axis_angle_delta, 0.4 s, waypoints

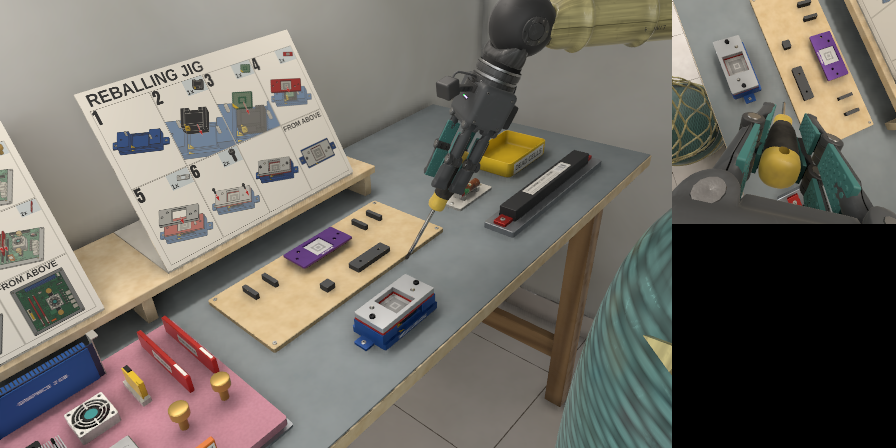R 559 -191 168, 21 38 -90, 87 -50 -1, 31. Camera 32 380 570, 70 -48 -53, -60 -79 -9

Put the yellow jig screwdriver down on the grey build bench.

position: -1.2 -2.4 -3.8; rotation: 0.69 -0.69 -0.19 0.9; gripper: 2.3
